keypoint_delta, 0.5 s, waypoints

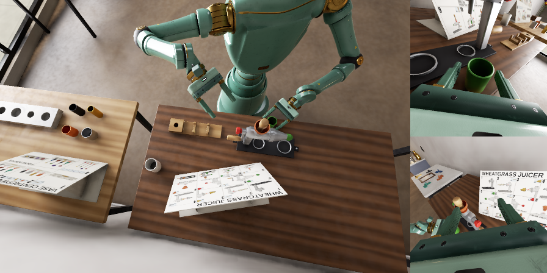R 28 597 286, 60 38 -70, -76 1 -65, 80. L 280 909 342, -76 34 -55, -59 0 81, 74. Base. Camera 949, -5 96 29, 100 5 0

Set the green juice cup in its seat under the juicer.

R500500500 L499501499523499471479499531 B500500500
